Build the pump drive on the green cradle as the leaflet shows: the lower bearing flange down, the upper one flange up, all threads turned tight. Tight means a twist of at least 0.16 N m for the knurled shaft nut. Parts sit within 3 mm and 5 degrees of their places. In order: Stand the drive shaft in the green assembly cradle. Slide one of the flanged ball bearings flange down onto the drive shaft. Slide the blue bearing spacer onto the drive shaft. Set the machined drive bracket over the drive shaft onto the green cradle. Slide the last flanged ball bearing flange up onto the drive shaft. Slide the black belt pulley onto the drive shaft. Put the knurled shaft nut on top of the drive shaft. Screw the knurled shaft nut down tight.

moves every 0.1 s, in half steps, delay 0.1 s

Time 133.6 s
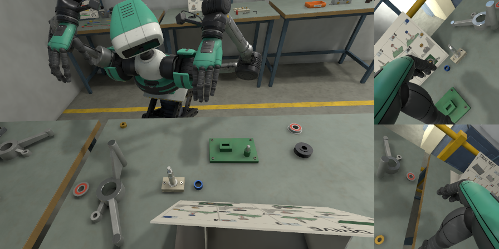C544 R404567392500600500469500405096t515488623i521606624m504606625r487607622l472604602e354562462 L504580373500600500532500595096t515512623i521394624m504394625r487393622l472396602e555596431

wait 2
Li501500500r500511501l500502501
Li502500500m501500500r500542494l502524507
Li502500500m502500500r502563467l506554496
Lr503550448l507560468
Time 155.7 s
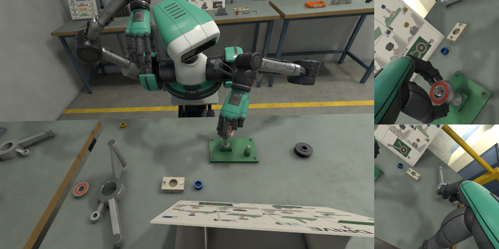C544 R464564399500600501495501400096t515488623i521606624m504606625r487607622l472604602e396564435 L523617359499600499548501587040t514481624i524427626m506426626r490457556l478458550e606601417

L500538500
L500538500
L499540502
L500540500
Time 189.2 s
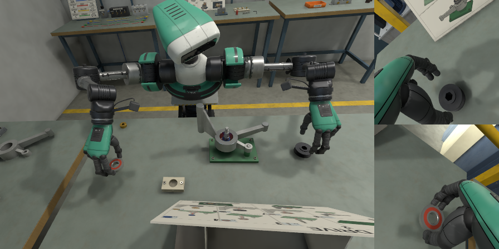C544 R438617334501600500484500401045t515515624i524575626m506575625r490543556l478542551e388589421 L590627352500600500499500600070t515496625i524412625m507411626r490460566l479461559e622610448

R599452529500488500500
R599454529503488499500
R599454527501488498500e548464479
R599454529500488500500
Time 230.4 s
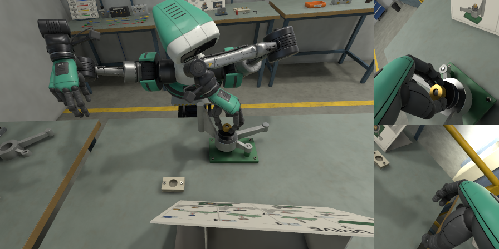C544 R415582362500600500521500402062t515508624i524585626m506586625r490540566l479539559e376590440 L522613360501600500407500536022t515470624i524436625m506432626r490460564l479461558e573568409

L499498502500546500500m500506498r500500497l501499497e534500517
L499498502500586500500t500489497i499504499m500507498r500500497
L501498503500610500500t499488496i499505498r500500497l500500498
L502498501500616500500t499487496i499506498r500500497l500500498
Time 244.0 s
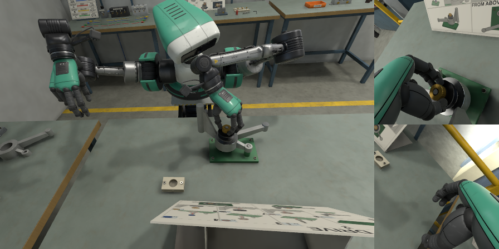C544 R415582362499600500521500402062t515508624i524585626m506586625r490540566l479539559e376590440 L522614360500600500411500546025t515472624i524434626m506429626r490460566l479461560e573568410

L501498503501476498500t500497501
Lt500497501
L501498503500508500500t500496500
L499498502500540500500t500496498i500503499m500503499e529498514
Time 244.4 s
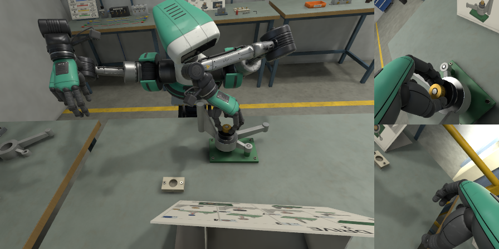C544 R415582362499600500521500402062t515508624i524585626m506586625r490540566l479539559e376590440 L522614360501600500404500529023t515469625i524434626m506428626r490460566l479461560e571567410

L499498502500576500500t500492497i499506499m500505499r500500498l500500498
L501498503500596500500t500487496i499509498m500508498r500500497
L502498501500594500500t500487496r500500497l501500497e579522529
L502498501500562500500t500486496r500500497
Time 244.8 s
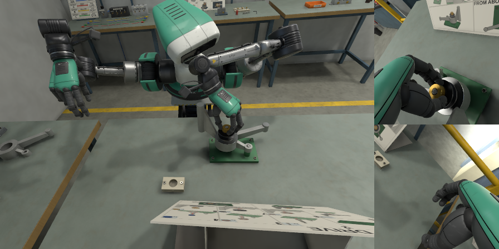C544 R415582362500600500521500402062t515508624i524585626m506586625r490540566l479539559e376590440 L522614360501600501432500573020t516468624i524436625m506430625r490460564l479461558e584569414

Lr500500497l501499497
Lr500500497
Lt499488496i499506498m500505498r500500497l500500498
Lt498491497i499504499m500504498r500499497l500500498
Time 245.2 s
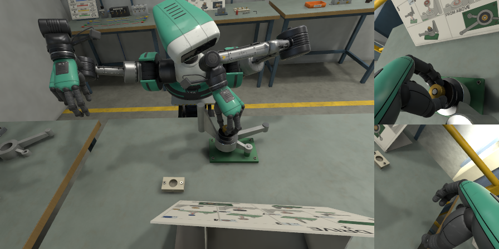C544 R415582362500600500521500402062t515508624i524585626m506586625r490540566l479539559e376590440 L522614360501600501446500584020t516468624i524436625m506430625r490460560l479460554e587570416

L502496501500506500500l500500498
L502498501500526500500r500499498l500499498
L504498502500544500500r500499498e542536505
L506498501500534500500
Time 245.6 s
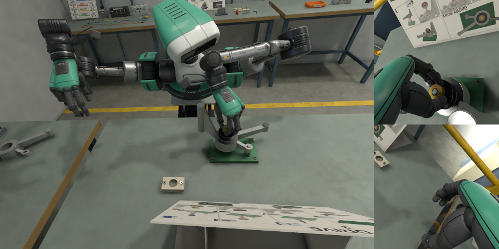C544 R414582362500600500521500402062t515508624i524585626m506586625r490540566l479539559e376590440 L521614360501600501456500590021t516468624i523435625m506430625r490459557l479460552e591573416

Lt499488496i500506498m500505498r499499499l500499499
Lt499486496m500506499r499498499
Li499506498
L502498501498504499500
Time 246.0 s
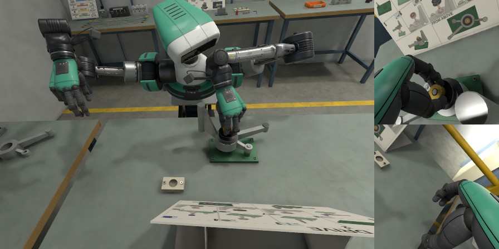C544 R415582362500600500521500402062t515508624i524585626m506586625r490540566l479539559e376590440 L522614360501600501466500594020t516468624i524437625m506430625r490457556l478459551e592575416

L502498501500524500500m500506498
L502498501500542500500
L503498499500534500500
hold
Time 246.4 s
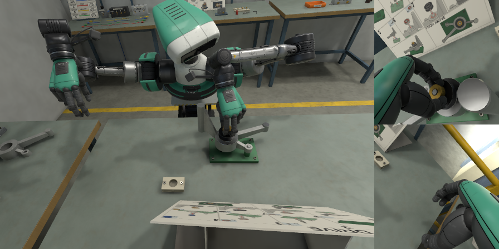C544 R415582362500600500521500402062t515508624i524585626m506586625r490540566l479539559e376590440 L522614360501600500484500599020t516468624i524436625m506431625r490457556l478459551e597579418

hold
hold
hold
L503498499500522500500
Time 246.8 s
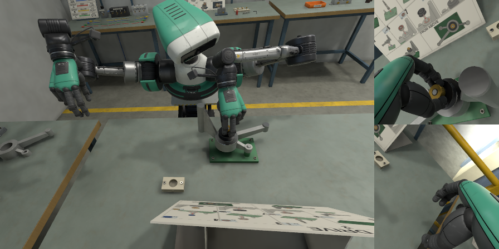C544 R415582362500600500521500402062t515508624i524585626m506586625r490540566l479539559e376590440 L522614360501600500487500599020t516468624i524437625m506431625r490457556l478459551e597579418

L503498499500542500500
L504498500499534502500
L503498499499514502500
L501498498500504500500t497485495
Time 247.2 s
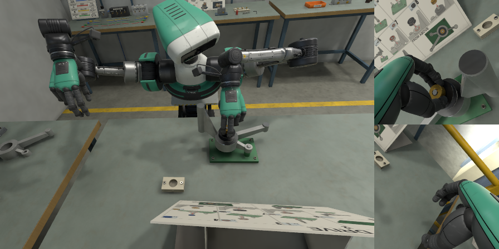C544 R415582362500600500521500402062t515508624i524585626m506586625r490540566l479539559e376590440 L522614360500600500507500600020t517469625i524437625m506431625r490457556l478459551e601582420

hold
hold
L503498499500518500500t496482494i499507499m500506498
L503498499500532500500t498472489i499511497m500511496r500500501
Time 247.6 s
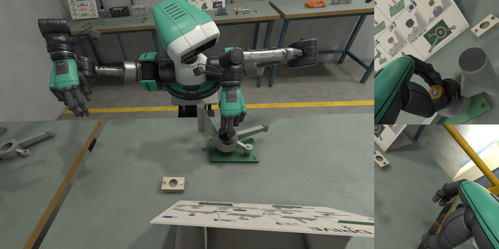C544 R415582362500600500521500402062t515508624i524585626m506586625r490540566l479539559e376590440 L522614360501600500509500600020t517469624i524437625m506431625r490457556l478459551e601583420

L503498497500526500500t498470487i498513496m500513495
L503498497t498469486i498514495m500514495
Lr500500499
Li498511496
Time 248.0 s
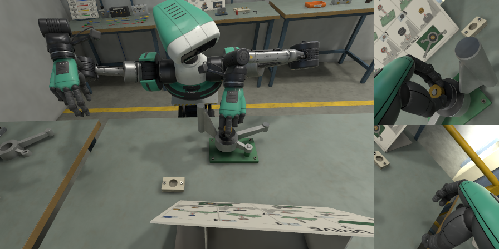C544 R415582362500600500521500402062t515508624i524585626m506586625r490540566l479539559e376590440 L522614360501600500523499597017t517466624i524439625m505431625r490457557l478459551e603585420

L503498497499504502500t498471487m500515494
L503498497500522500500
L503498497500538500500e515512511
L503498497500530500500
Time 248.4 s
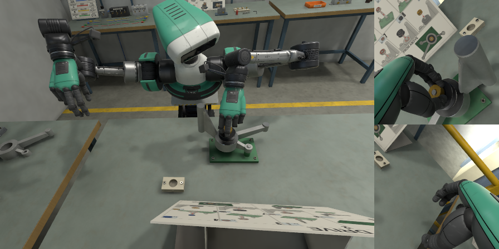C544 R415582362500600500521500402062t515508624i524585626m506586625r490540566l479539559e376590440 L522614360501600500533499595016t517466624i524440624m505431625r490457556l478459551e604587421

hold
Lt495472487
hold
Lt496479492i499507498m501511496
